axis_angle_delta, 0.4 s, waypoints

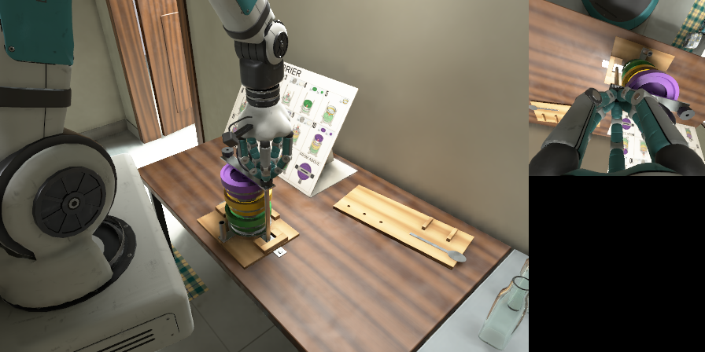R 403 194 962, 0 0 -100, 43 90 0, 8, tips 0 -12 148, 11 -4 147, 7 10 147, -7 10 147, -11 -4 147. Base. Camera 132 -368 1384, 35 74 -57, 89 -45 -3

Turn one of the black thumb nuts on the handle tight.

position: 0.0 0.0 0.0; rotation: 0.00 0.00 1.00 49.4; gripper: 0.4; thumb: 0.0 0.1 -0.1; index: -0.1 0.1 -0.1; middle: -0.1 -0.2 -0.1; ring: 0.1 -0.1 -0.1; little: 0.2 0.0 0.0
base: 0.0 0.0 0.0
